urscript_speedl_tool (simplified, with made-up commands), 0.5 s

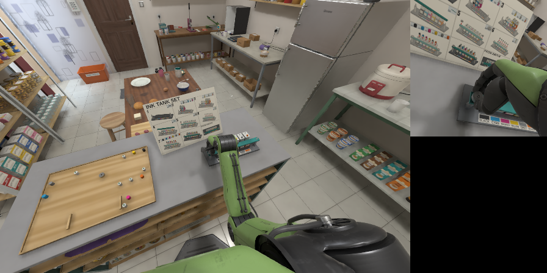R 27 590 419, -12 99 -1, -11 -1 99, 16, tips 8 30 123, 23 59 124, 10 63 125, -10 42 57. Base. Camera 683, 0 75 66, 100 0 0

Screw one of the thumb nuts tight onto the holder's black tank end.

speedl(in_tool([-0.004, 0.000, 0.000, -0.09, 0.33, 0.45]), a=5)
rq_move(253)
set_thumb([0.009, 0.002, 0.000])
set_index([0.000, 0.003, 0.001])
set_middle([0.001, -0.001, 0.001])
set_ring([0.000, 0.003, -0.001])
set_base([0.000, 0.000, 0.002])
